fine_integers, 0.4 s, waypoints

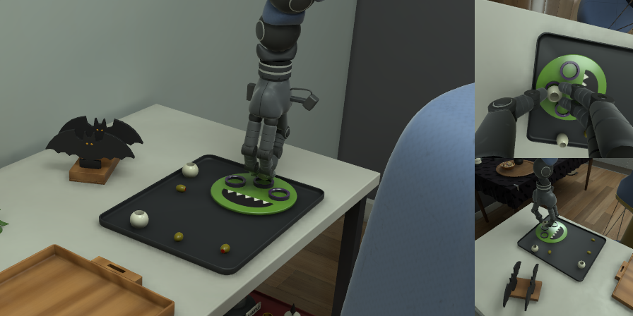R 721 -34 57, 0 0 -100, -64 77 0, 20, tips 0 -23 177, 15 18 178, -15 20 178. Camera -434 597 670, 82 -40 -42, -42 -91 6
72056,-3369,5668,-10646,29541,8,1965,0,-2321,17658,1517,1752,17789,-1517,2035,17792

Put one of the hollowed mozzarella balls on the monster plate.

72087,-3370,4333,-10625,29495,-100,444,0,-2097,17619,1517,1533,17687,-1517,1756,17712
